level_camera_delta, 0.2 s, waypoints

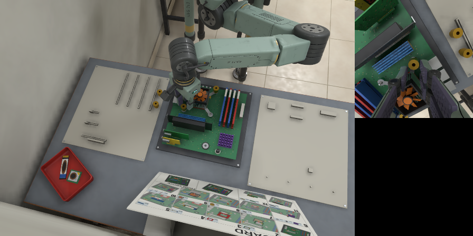R -27 832 449, 0 100 0, -65 0 76, 22. Base. Camera 1681, -6 90 43, 100 7 0

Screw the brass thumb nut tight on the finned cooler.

R484500490500500499500 B500500500
